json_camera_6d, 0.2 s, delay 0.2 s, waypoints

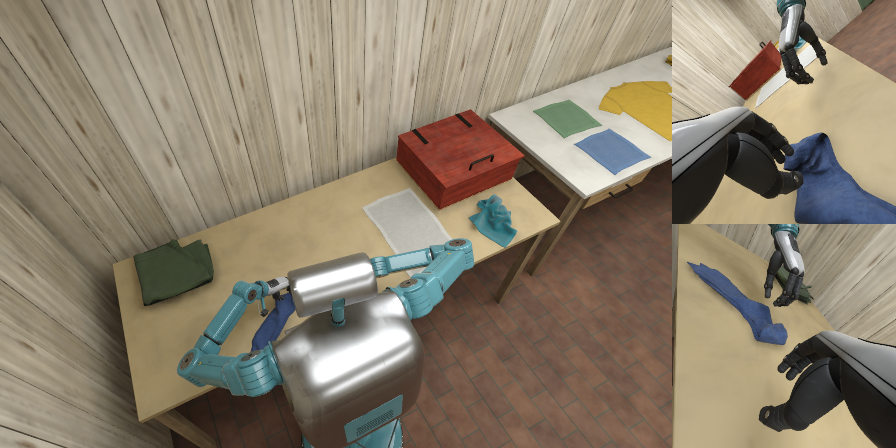R 33 257 1607, -8 66 75, -92 -33 20, 50, tips 15 14 124, 21 79 126, 4 80 126. L -196 273 1598, 17 50 85, -71 66 -25, 23, tips 15 -28 124, 21 -66 125, 4 -66 125. Base. Camera 2299, -4 -62 -78
{"right": {"position": [0.033, 0.257, 1.607], "rotation": [-0.381, 0.677, -0.630, -0.921, -0.334, 0.199], "gripper": 0.050, "thumb": [0.015, 0.014, 0.124], "index": [0.021, 0.079, 0.126], "middle": [0.004, 0.080, 0.126]}, "left": {"position": [-0.196, 0.273, 1.598], "rotation": [0.685, 0.558, -0.468, -0.708, 0.659, -0.252], "gripper": 0.023, "thumb": [0.015, -0.028, 0.124], "index": [0.021, -0.066, 0.125], "middle": [0.004, -0.066, 0.125]}, "base": [0.000, 0.000, 0.000]}

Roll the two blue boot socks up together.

{"right": {"position": [0.034, 0.257, 1.606], "rotation": [-0.378, 0.680, -0.629, -0.924, -0.321, 0.208], "gripper": 0.050, "thumb": [0.015, 0.014, 0.124], "index": [0.022, 0.079, 0.125], "middle": [0.004, 0.080, 0.126]}, "left": {"position": [-0.186, 0.265, 1.601], "rotation": [0.685, 0.555, -0.472, -0.728, 0.529, -0.436], "gripper": 0.023, "thumb": [0.015, -0.027, 0.124], "index": [0.021, -0.065, 0.125], "middle": [0.004, -0.066, 0.126]}, "base": [0.000, 0.000, 0.000]}
